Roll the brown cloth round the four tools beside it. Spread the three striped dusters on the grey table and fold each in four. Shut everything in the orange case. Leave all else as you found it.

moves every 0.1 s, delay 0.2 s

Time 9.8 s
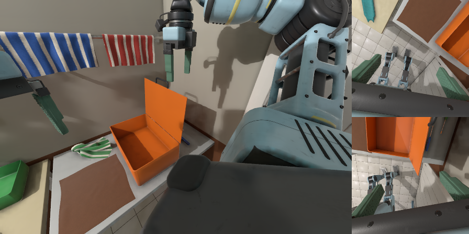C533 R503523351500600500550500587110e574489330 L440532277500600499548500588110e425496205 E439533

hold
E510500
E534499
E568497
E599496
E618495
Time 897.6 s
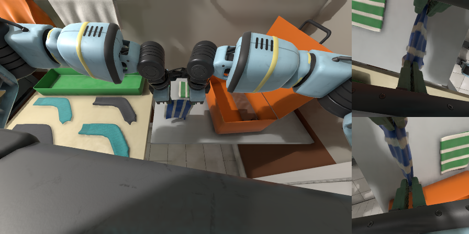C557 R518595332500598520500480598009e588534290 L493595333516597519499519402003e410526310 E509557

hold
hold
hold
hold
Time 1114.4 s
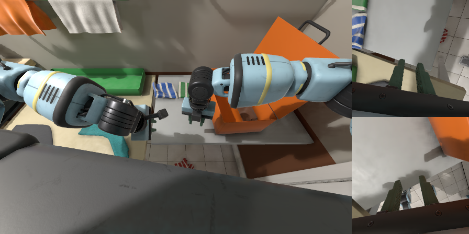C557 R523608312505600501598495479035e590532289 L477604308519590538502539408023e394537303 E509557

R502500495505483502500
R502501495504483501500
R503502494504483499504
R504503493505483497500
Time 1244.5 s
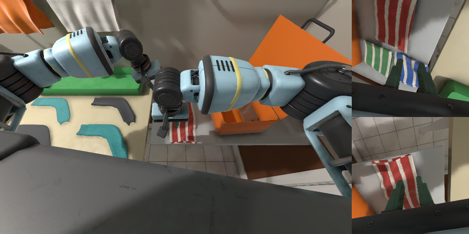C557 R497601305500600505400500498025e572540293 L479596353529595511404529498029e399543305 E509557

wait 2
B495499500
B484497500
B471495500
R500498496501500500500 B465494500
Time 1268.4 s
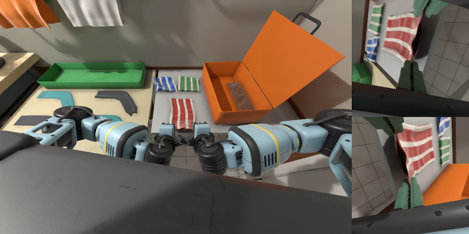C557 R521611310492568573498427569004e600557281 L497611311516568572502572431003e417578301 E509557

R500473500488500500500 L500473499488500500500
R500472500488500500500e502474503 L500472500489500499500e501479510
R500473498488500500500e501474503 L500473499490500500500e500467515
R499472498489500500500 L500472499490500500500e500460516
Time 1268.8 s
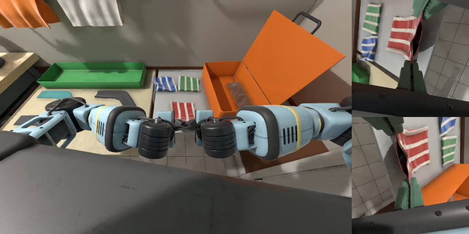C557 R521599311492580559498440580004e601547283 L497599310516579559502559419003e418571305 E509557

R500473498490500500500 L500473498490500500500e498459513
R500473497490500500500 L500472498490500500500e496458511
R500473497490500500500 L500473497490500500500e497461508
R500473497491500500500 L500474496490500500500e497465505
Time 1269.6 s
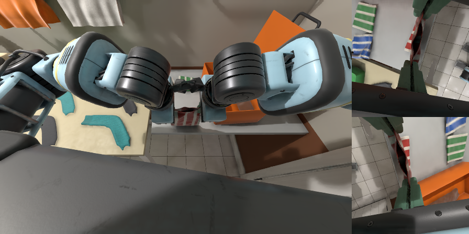C557 R521575308493594535498465594004e601531284 L497576309517592535502535406003e416540312 E509557

R500482494494500499500 L501481494494500500500e498478500
R500486492495501500500 L500486493495500500500e500481499
R501491490496500500500 L500491491496500500500
R501494490 L501495490
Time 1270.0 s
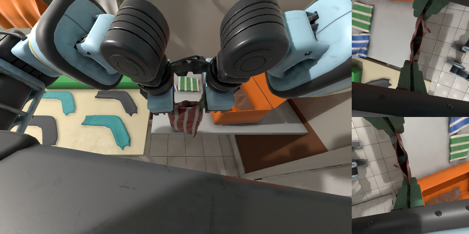C557 R521567306494596526498474597004e600527284 L497567306517595526502526404003e416532312 E509557

R500500490498500500500 L500500490498500500500
R500503491 L500503490
R500507492498500500500 L500507492
R500510494 L501510494499500500500
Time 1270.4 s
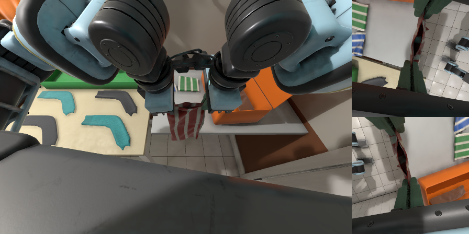C557 R521565302493597523498477597004e600526284 L497565302517596523503523403003e417531312 E509557

R500514497 L501513496
R500517499 L500516498
R500518499 L500518499
R500517499 L500518499
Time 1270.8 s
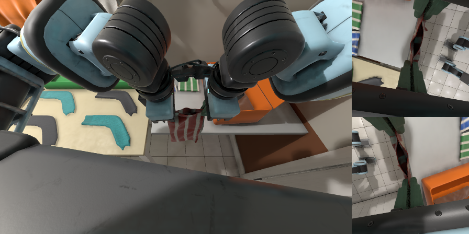C557 R521570300494597521498478598004e600530284 L497570299517596522503522402003e417535312 E509557

R500515499 L500516499
R500513499 L500513499
R500509499 L500509499
R500506500 L500505500
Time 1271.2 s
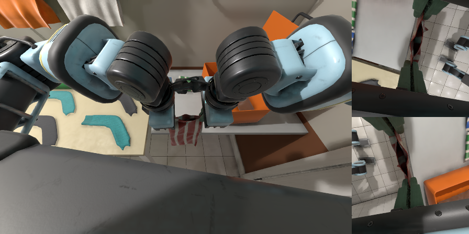C557 R521577299493597521497479598004e601534284 L497577299517596522503522402003e417539312 E509557

R500503500 L499503500
hold
L500500500
hold
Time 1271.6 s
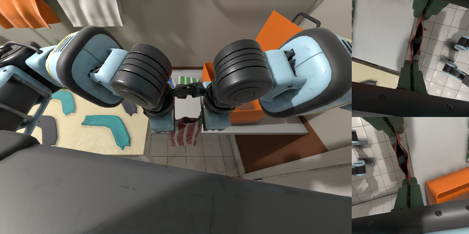C557 R521579299493597521498478598004e601535284 L497579299517596522503522402003e417540312 E509557

hold
hold
hold
hold
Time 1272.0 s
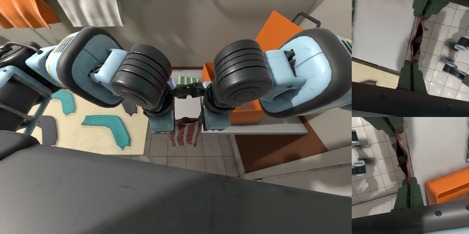C557 R521579299493597521498478598004e601535284 L497579299517596522503522402003e417540312 E509557

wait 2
R500501502 L500501502
R500503504 L500503505
R500505508 L499505509499500500500
R500506512499500500500 L499506513
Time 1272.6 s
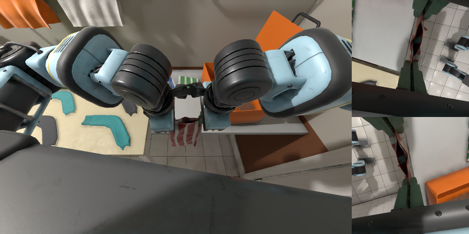C557 R521580299493597521498478598004e601535284 L497580300517596522503522402003e416540312 E509557

R500507515498500500500 L500507515499500499500
R500507515 L500507515498501499500
R500508515499501500500 L499507515
R499508515498501500500 L500507515499500500500
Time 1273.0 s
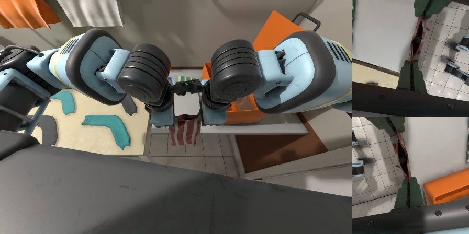C557 R521582305493598520498480598004e600537284 L497582305518596520502520402003e414543311 E509557

R499508515498500500500 L500507515499500500500
R500507515498500500500 L500507516498500500500
R500507515 L500508515
R500508515498500500500 L500508515498500500500
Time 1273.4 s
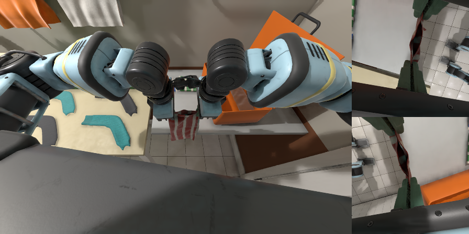C557 R521586311494598517498483598004e599539285 L497585312518597518502518402003e412545310 E509557

R500508514498500500500e494500503 L499508515498500500500
R500507514498500500500 L499507515498500499500
R500507515 L500507515
R500508515498500500500 L500507516499500500500
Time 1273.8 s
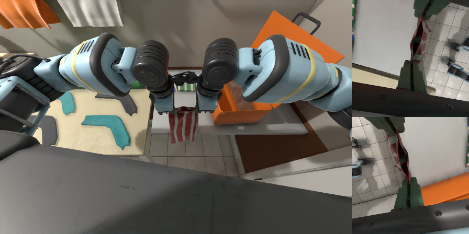C557 R521589318494599515498485599004e596540286 L497589318518597515502514401003e411547310 E509557

R500507515 L500507515e501499500
R500506514 L500506514499500500500
R499506514500500500500 L499505514
R499506514 L499506514
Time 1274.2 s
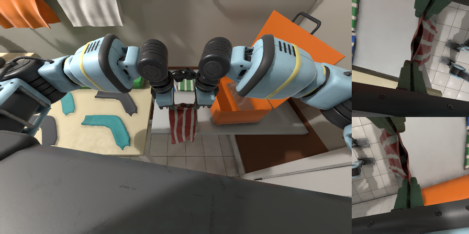C557 R521592324494599512498488599004e594541287 L497592325518598513502513401003e411547310 E509557

R500505514 L500505514
R500505514 L500505514
R500505513 L500505514
R500505512 L500505513
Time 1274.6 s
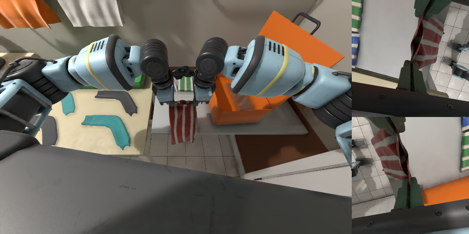C557 R521594331494599512498488599004e591543288 L496594331518598512502512401003e412548310 E509557

R500503509 L500503509
R500502506 L500502506
hold
hold
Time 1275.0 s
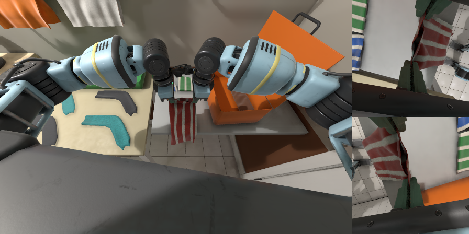C557 R521596335494599512498487599004e589544289 L496596336518598512502512401003e413549310 E509557

hold
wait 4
R500500502 L500500502
R500500504499500500500 L500500504
R499501508 L500500507
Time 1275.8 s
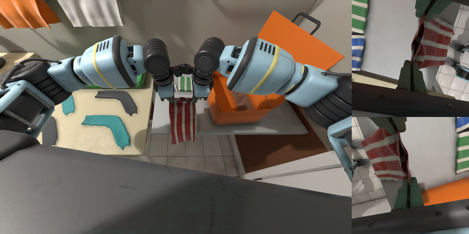C557 R521596336494599513498487599004e589544289 L496596336518598513502513401003e413549310 E509557

R499501510 L500500510
R500501512 L500501513
R500501513 L499501514
R499501514 L499501514
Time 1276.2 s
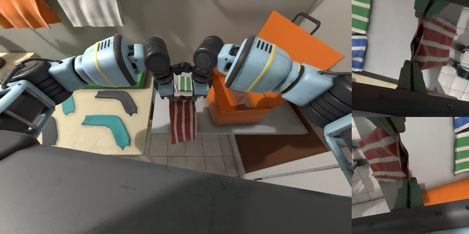C557 R520597339494599512498488599004e587544290 L496596340518598513502512401003e414549310 E509557

R499501514 L499501514499499500500
R500501513 L500501513
R500501511 L500501511
R500501508 L500501508
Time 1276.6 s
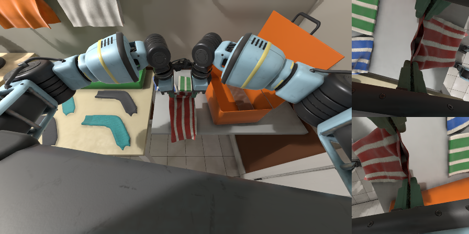C557 R520597346494599512498488599004e583544291 L496597346518598512503511401003e416549311 E509557

R499501505 L500500505
L500500502
R500500501499500500500
hold
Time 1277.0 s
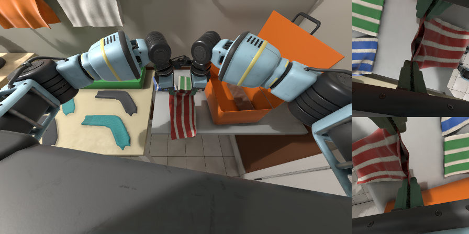C557 R520597349494599512498488599004e581544292 L496597349518598512503511401003e417549311 E509557

hold
hold
hold
hold
